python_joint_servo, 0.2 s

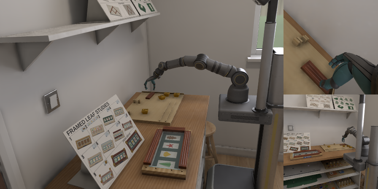R joints -4 61 -33 52 51 37 -32, 706 -100 76, 5 0 -100, 100 -6 5, 50, tips 13 9 105, 18 71 106, 3 71 105. Torso joints 558. Base. Camera 174 1564 702, 32 -88 -36, -95 -32 -7
arm.servo_j([-0.064, 1.067, -0.573, 0.916, 0.889, 0.647, -0.562])
arm.gripper.move(0.050)
arm.move_thumb(0.013, 0.009, 0.105)
arm.move_index(0.018, 0.071, 0.106)
arm.move_middle(0.003, 0.071, 0.105)
torso.move(0.558)
base.move(0.000, 0.000, 0.000)

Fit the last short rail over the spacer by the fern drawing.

arm.servo_j([-0.058, 1.153, -0.616, 0.789, 0.848, 0.721, -0.447])
arm.gripper.move(0.041)
arm.move_thumb(0.013, 0.012, 0.105)
arm.move_index(0.018, 0.066, 0.106)
arm.move_middle(0.003, 0.067, 0.105)
